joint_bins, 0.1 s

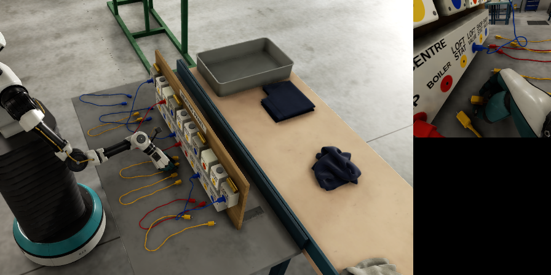R joints 16 32 74 -17 -65 122, 511 -596 19, 62 -18 -77, -27 -96 0, 16, tips 15 25 125, 16 68 126, 7 44 74, -10 41 65, -22 40 58. Torso joints 369. Base. Camera -224 -1583 1506, 48 50 -72, 75 -66 4

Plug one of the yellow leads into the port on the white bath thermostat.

125 131 136 131 123 128 41 128 128 128 128 128 128 128 128 128 128 128 128 128 128 128 128 128 128 128
